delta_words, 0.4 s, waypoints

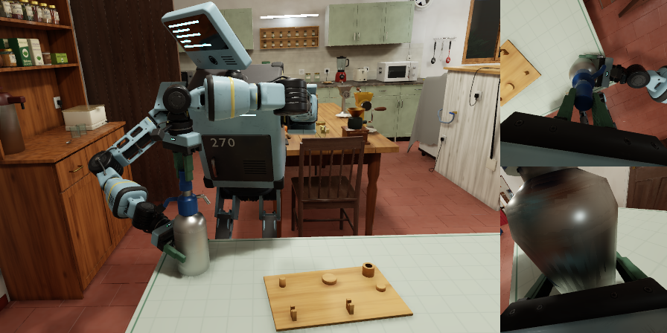R -187 546 890, 81 30 -51, -53 0 -85, 96. L -193 314 894, -1 100 0, -74 -1 67, 29. Base. Camera 610, -1 31 95, 100 4 0

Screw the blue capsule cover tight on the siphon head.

R right 0 tipaway 0 close 16 L right 0 cw 52 close 13 B500500500
